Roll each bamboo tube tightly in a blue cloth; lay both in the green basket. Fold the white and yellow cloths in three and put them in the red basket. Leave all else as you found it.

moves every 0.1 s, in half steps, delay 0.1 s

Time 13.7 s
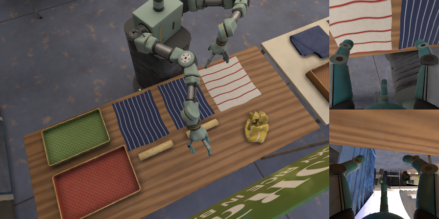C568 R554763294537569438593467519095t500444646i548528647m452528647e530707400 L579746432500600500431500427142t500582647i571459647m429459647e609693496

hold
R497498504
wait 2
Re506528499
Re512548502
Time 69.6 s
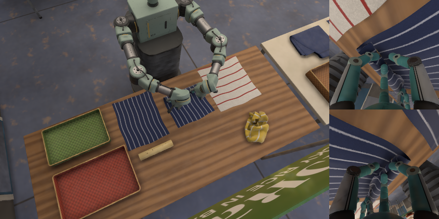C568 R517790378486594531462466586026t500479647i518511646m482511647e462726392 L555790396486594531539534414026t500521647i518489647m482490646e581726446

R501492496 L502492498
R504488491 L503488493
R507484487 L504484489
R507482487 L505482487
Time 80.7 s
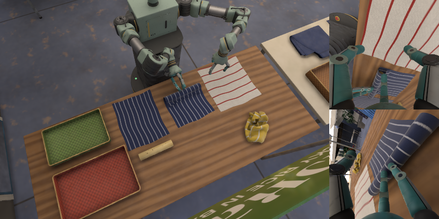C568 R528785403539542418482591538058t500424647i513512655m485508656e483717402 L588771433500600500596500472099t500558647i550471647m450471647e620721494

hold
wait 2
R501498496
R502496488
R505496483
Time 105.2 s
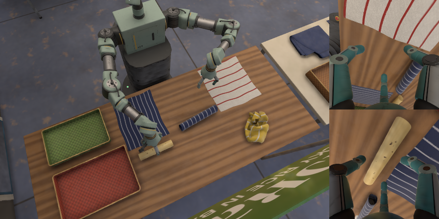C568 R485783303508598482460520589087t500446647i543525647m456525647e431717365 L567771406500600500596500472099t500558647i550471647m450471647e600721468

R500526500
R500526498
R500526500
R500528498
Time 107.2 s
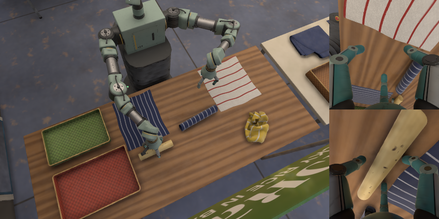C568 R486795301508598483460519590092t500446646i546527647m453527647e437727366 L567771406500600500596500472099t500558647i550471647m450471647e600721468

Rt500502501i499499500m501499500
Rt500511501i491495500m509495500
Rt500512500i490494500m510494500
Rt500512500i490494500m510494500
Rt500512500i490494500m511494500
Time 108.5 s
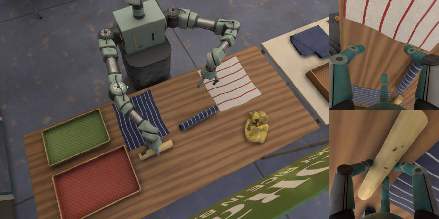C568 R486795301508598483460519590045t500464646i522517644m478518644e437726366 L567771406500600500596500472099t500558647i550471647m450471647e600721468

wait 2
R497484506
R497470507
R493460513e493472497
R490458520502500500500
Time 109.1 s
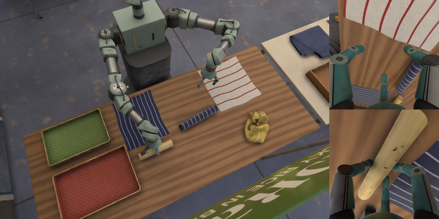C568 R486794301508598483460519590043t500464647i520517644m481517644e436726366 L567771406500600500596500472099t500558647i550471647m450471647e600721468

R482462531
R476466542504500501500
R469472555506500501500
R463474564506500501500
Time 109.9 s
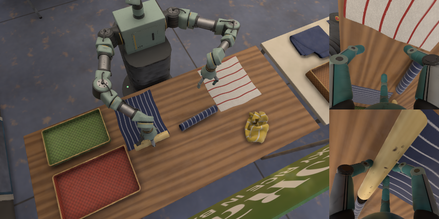C568 R480786314506599486460516590042t500464647i519517644m481517644e418713364 L567771406500600500596500472099t500558647i550471647m450471647e600721468

R454488581508500501500
R456492579508500501500
R459494578506500503500
R459496578506500503500
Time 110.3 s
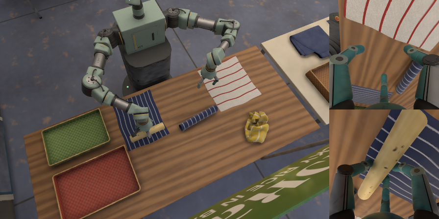C568 R472784328505599489459512591042t500464647i519517644m481517644e407708365 L567771406500600500596500472099t500558647i550471647m450471647e600721468

R459498578506500503500
R456500579506502503500
R456502579507502503500
R458504580
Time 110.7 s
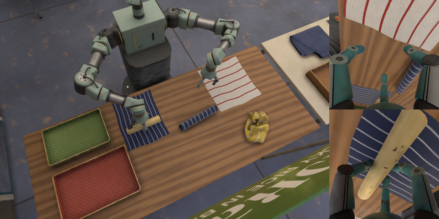C568 R466784340504600492459509591042t500464647i519517644m481517644e399705367 L567771406500600500596500472099t500558647i550471647m450471647e600721468

R459506576506500501500e466492510
R461508574506500501500
R465510567507502503500
R470512560
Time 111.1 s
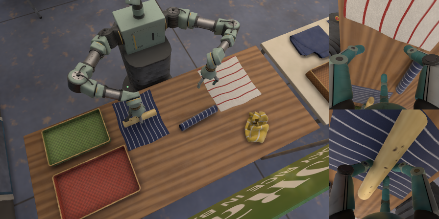C568 R460785350503600494460506591042t500464647i519517644m481517644e392703369 L567771406500600500596500472099t500558647i550471647m450471647e600721468

R477518547506502503500
R483522535
R489526524
R493526517
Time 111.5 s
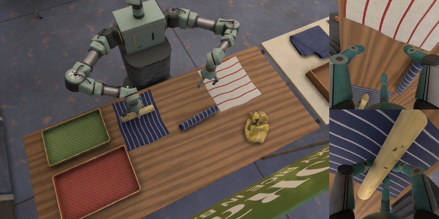C568 R456788359501600497461503592042t500464647i519517644m481517644e389704369 L567771406500600500596500472099t500558647i550471647m450471647e600721468

R496520509
R497510506
hold
hold
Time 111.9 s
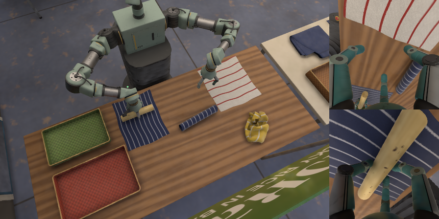C568 R454793362501600498461502592042t500464647i519517644m481517644e389706369 L567771406500600500596500472099t500558647i550471647m450471647e600721468

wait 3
R502496500
hold
hold
R500496500
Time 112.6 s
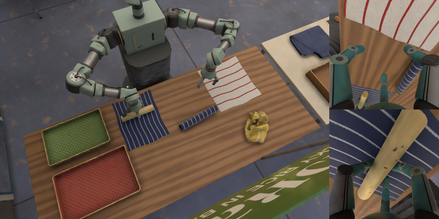C568 R455793361501600498461502592042t500464647i519517644m481517644e389706369 L567771406500600500596500472099t500558647i550471647m450471647e600721468

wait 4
R500498502
R500500502
R498502502
R498504502
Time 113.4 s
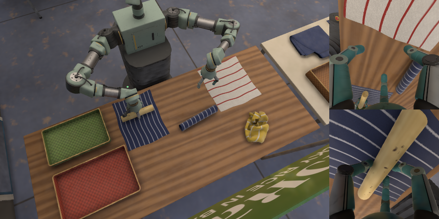C568 R455793361501600498461502592042t500464647i519517644m481517644e389707369 L567771406500600500596500472099t500558647i550471647m450471647e600721468

R497504504
R497504504
hold
hold
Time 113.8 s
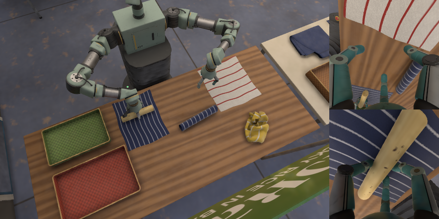C568 R455794361501600498461502592042t500464647i519517644m481517644e389707368 L567771406500600500596500472099t500558647i550471647m450471647e600721468

R500496502
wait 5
R500498502i494493497m506493497
Rt500511497i499496499m501496499
Rt500499499i511503502m489503502
Rt500488500i522506503m479508503
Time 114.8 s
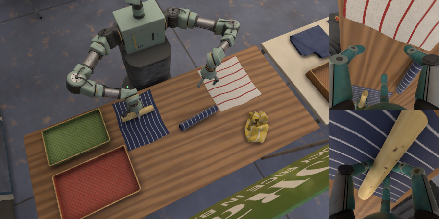C568 R455794361501600498461502592042t500464647i519518644m481518644e389708368 L567771406500600500596500472099t500558647i550471647m450471647e600721468

Rt500486500i524507502m477509502
Rt500488500i517506501m483505501
Rt500495500i507503500m492501500
Rt500499500
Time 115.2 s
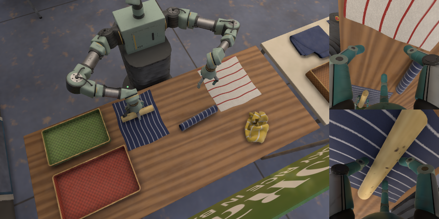C568 R455794361501600498461502592081t500451646i542524647m459526647e389708368 L567771406500600500596500472099t500558647i550471647m450471647e600721468

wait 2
R498488502
R498476502
R498458502
R500448502
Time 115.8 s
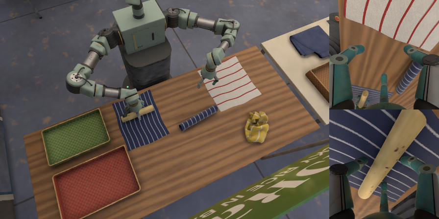C568 R455793361501600498461502592084t500450646i543525647m457525647e389707369 L567771406500600500596500472099t500558647i550471647m450471647e600721468

R498442502
R495444503
R487446506
R476450508
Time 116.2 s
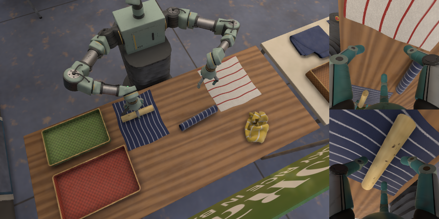C568 R454785361501600498461502592084t500450646i543525647m457525647e388702370 L567771406500600500596500472099t500558647i550471647m450471647e600721468

R463454511
R455460514
R455468514
R461476513
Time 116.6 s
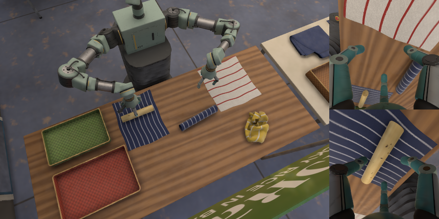C568 R450778362501600498461502592084t500450646i543525647m457525647e382698373 L567771406500600500596500472099t500558647i550471647m450471647e600721468

hold
hold
hold
hold
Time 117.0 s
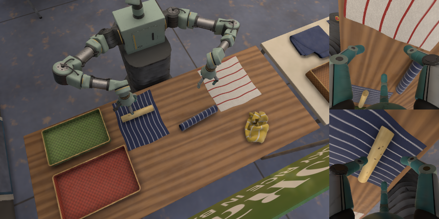C568 R445775364501600498461502592084t500450646i543525647m457525647e377698376 L567771406500600500596500472099t500558647i550471647m450471647e600721468

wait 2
R502498502 B500499500
R506498503 B499497500
R507498503 B499496500
R509498504 B498495500
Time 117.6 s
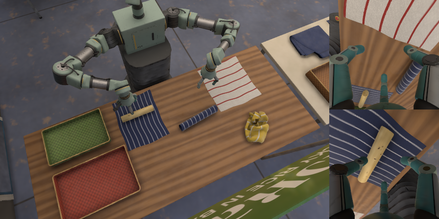C568 R445775364501600498461502592084t500450646i543525647m457525647e377698375 L566771406500600500596500472099t500558647i550471647m450471647e599721468

R513496505 B498494500
R518496503 B498492500
R522496504 B498491500
R522498504 B498490500
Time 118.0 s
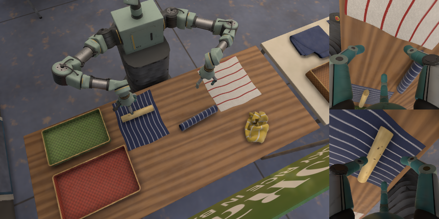C568 R445775364501600498461502592084t500450646i543525647m457525647e377697374 L564771406500600500596500472099t500558647i550471647m450471647e597721468

R524500504 B497490500
R527498507 B497489500
R529498508 B496488501
R533496508 B496487501
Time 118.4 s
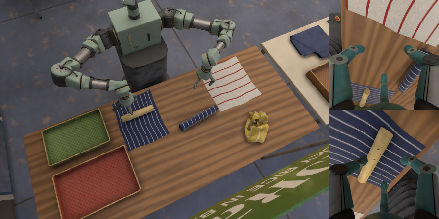C568 R445775364501600498461502592084t500450646i543525647m457525647e377696372 L560771405500600500596500472099t500558647i550471647m450471647e593721467

R533498506 B496486500
R537498507 B496485500
R539498507e547490491 B496484500
R539498507 B496484500
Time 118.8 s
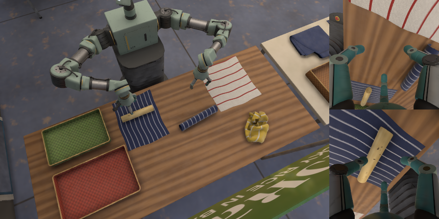C568 R445775364501600498461502592084t500450646i543525647m457525647e377695370 L554771405500600500596500472099t500558647i550471647m450471647e587721467

R541496508 B496484500
R541498508 B495483500
R545498511 B495482501
R543498510 B495482500
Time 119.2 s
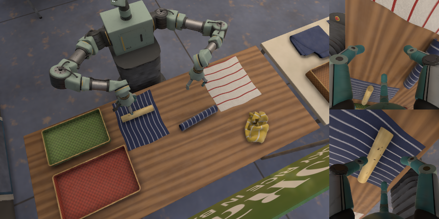C568 R445775364501600498461502592084t500450646i543525647m457525647e377694368 L548771404500600500596500472099t500558647i550471647m450471647e581721466

R543498510 B495482500
R545498509 B495482500
R547498509 B495482501
R547498509 B495482501
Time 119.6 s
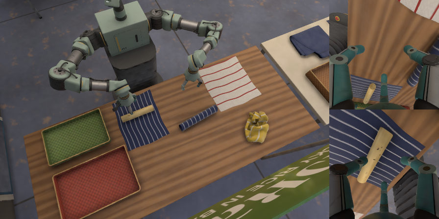C568 R444775364501600498461502592084t500450646i543525647m457525647e377693366 L540771403500600500596500472099t500558647i550471647m450471647e573721465

R547498509 B495482500
R545496509 B495482500
R543496508 B495482500
R543498508 B495483500
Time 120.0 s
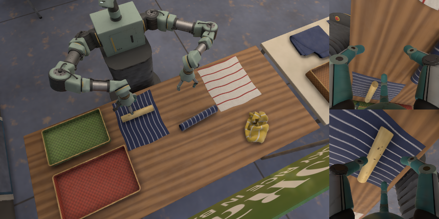C568 R445775364501600498460502592084t500450646i543525647m457525647e378693364 L533771402500600500596500472099t500558647i550471647m450471647e566721464

R543498510 B495483500
R541498508 B496484500
R541498510 B496484501
R539498507 B496484501
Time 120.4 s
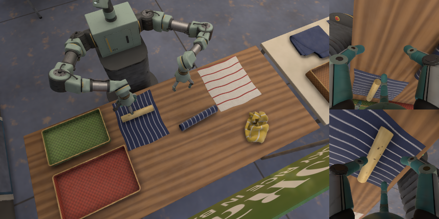C568 R445775364501600498460502592084t500450646i543525647m457525647e378693363 L526771401500600500596500472099t500558647i550471647m450471647e559721463

R539498507e544500504 B496485500
R535496507 B496486500
R531496506 B496487500
R531498508 B496487501
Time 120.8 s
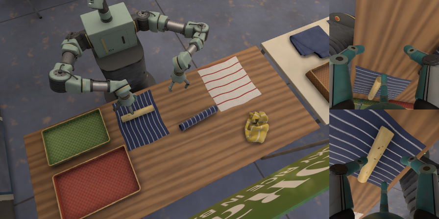C568 R445775364501600498460502592084t500450646i543525647m457525647e378693363 L520771400500600500596500472099t500558647i550471647m450471647e553721462

R529498508 B497488500
R528498505 B497489500
R524498504 B497491500
R522498504 B498492500
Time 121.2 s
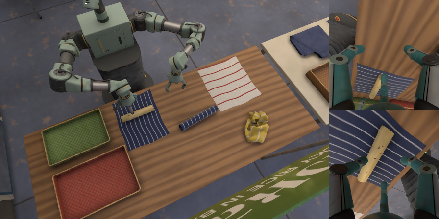C568 R445775364501600498460502592084t500450646i543525647m457525647e378693363 L515771399500600500596500472099t500558647i550471647m450471647e548721461

R519498506 B498493500
R515498505 B498493500
R511498504 B498494500
R507496503 B499496500
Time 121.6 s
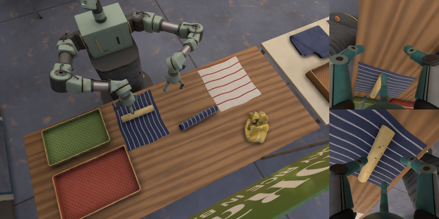C568 R446775364501600498460502592084t500450646i543525647m457525647e379693363 L512771399500600500596500472099t500558647i550471647m450471647e545721461

R506498503 B500497500
R506498501
hold
hold
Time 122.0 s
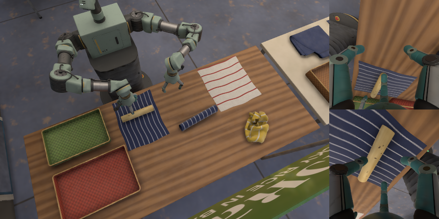C568 R446775364501600498460502592084t500450646i543525647m457525647e379693363 L511771398500600500596500472099t500558647i550471647m450471647e543721460

hold
hold
hold
hold
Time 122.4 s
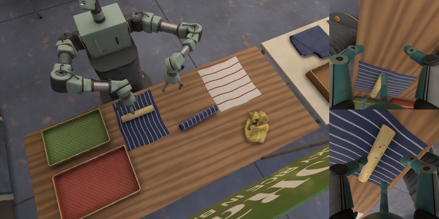C568 R446775364501600498460502592084t500450646i543525647m457525647e379693363 L511771398500600500596500472099t500558647i550471647m450471647e543721460

R493498505t500506500i495497500m505497500 L490500500500504500500t500493500i496502500m505503500
R486498508t500512500i490494500m510494500 L480504500500508500500t500487500i490505500m510506500
R479500512t500512500i490494500m510494500 L467508500500514500500m510506500
R473500513t500512500i490494500m511494500 L460512498500520500500i490505500m510506500
R470502517t500512500i490494500m511494500 L452514497500524500500t500490500i490506500m510506500
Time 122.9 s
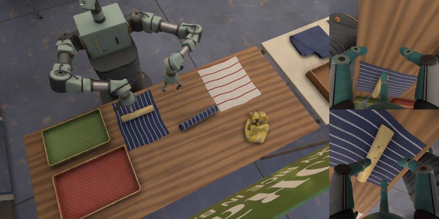C568 R445775365501600498460502592066t500460647i536521647m464520647e378693362 L509772398500600500595500469080t500547647i543475647m458476647e543721459

R468502516502500500500t500511500i490494500m511494500 L448516496500526500500t500489500i490506500m511506500
R466504518t500503499i496498499m504498499 L445518498500526500500t500488500i489507500m511506500
R466506518t500507498i490494497m509495497 L445518498500526500500t500487500i489507500m511506500
R468508518t500501500i499499500m502499500 L443518497500528500500t500496499i495503499m504502499
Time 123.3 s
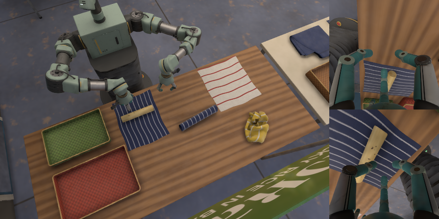C568 R441776367501600499460501592041t500472646i525515647m476514647e374693362 L502775398500600500590500457054t500535647i531482647m470483647e542722455

R470510519t500505499i494496498m507496498 L443518497500528500500t500489496i486508495m513508495
R470510519t500499501i501501501m498501501 L444518495500528500500t500497499i496502499m503502499
R470510519t500503500i496498499m504498499 L444518495500526500500t500490497i488506495m511506496
R472510517502500502500t500498501i502501501m497502501 L444518495500526500500t500502502i503498502m497498502
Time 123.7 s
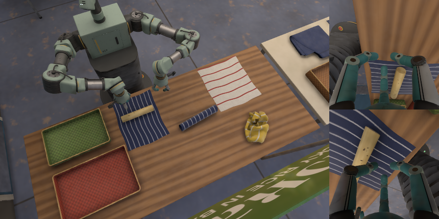C568 R436778370501600499460501592031t500476645i521512645m481511645e371693361 L493778397500600500583500444029t500524645i520489645m481489644e539724450

R472510517i502501501 L443518497500526500500t500498500i496502499m504502499
R474512518 L445518498500528500500t500505502i506497503m494497503
R474514518 L445518498500528500500
R476516518500502500500 L445518498498528500500
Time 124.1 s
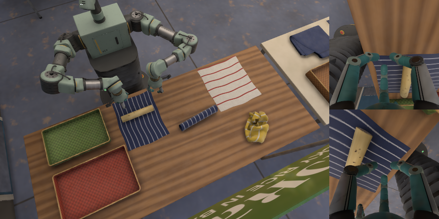C568 R432780372500600500460500592035t500474646i522513646m478513646e368693361 L485781396500600500574500433027t500523645i518489645m482490645e536726444

R477516516 L443518497498528500500
R477518516 L445518498500526500500
R477520516 L445518498500526500500
R479524516500502500500 L445518498500526500500
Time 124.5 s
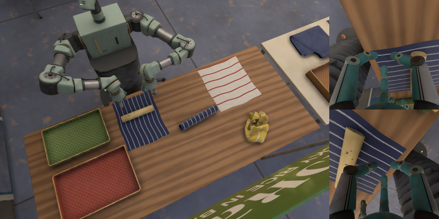C568 R429782375500600500461500592036t500474646i522513646m478513646e366694360 L477784396500600500564500423035t500526646i522487646m478487647e532727438

R479524516 L445518498500528500500
R481524515 L449516499500526500500
R483522513 L454514497500522500500
R488518510 L462510499500518500500
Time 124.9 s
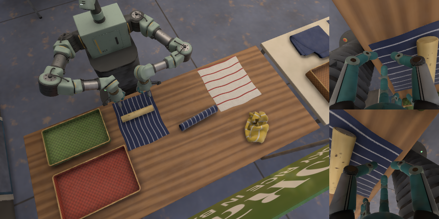C568 R425787377500600500462500592036t500474646i522513646m478513646e365696359 L468788395500600500551500414035t500526646i522487646m478487647e528729432

R490514508 L470508498500514500500
hold
hold
hold
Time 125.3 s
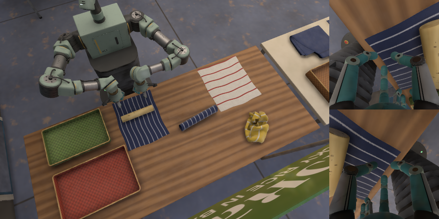C568 R424790378500600500462500592036t500474646i522513646m478513646e365698359 L463789395500600500543500410035t500526646i522487646m478487647e524730428

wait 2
L498498502
R500500502 L498500502
R500504502500502500500 L498504502
R500508502 L500508502
R500512502500504498500 L500512502498498500500
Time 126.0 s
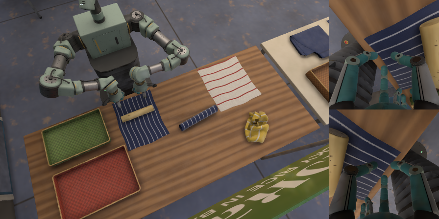C568 R424790378500600500462500592036t500474646i522513646m478513646e365698359 L463790395500600500543500410035t500526646i522487646m478487647e524730428

R500516502e503512496 L500516500
R498518502500504498500 L500518500500496500500
R497520504500504500500 L500520500
R499520504 L500520500500496500500
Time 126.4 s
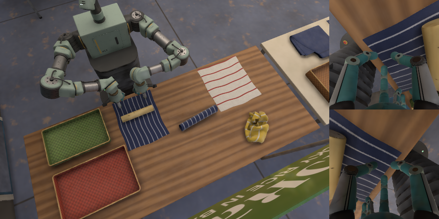C568 R424792378500600500464500593036t500474646i522513646m478513646e365700358 L463792394500600500543500410035t500526646i522487646m478487647e524732428

R500518502 L500518502
R500512502500502500500 L500514502
R500508502
hold
